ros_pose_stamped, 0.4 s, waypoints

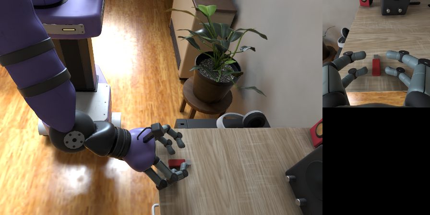R 580 392 765, 1 87 -49, 100 -1 0, 36, tips 18 -26 130, 18 26 130, -18 26 130, -18 -26 130. Camera 808 268 1240, -62 15 -77, 9 99 12
pose: {position: {x: 0.5805, y: 0.3920, z: 0.7654}, orientation: {x: -0.611, y: -0.608, z: -0.360, w: 0.357}}
gripper: {position: 0.0357}
thumb: {thumb_x: 0.0184, thumb_y: -0.0258, thumb_z: 0.1304}
index: {index_x: 0.0184, index_y: 0.0259, index_z: 0.1304}
middle: {middle_x: -0.0184, middle_y: 0.0259, middle_z: 0.1304}
ring: {ring_x: -0.0184, ring_y: -0.0259, ring_z: 0.1304}

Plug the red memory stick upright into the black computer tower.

pose: {position: {x: 0.5806, y: 0.3923, z: 0.7598}, orientation: {x: -0.612, y: -0.608, z: -0.360, w: 0.357}}
gripper: {position: 0.0358}
thumb: {thumb_x: 0.0184, thumb_y: -0.0259, thumb_z: 0.1304}
index: {index_x: 0.0184, index_y: 0.0262, index_z: 0.1305}
middle: {middle_x: -0.0184, middle_y: 0.0262, middle_z: 0.1305}
ring: {ring_x: -0.0184, ring_y: -0.0262, ring_z: 0.1305}
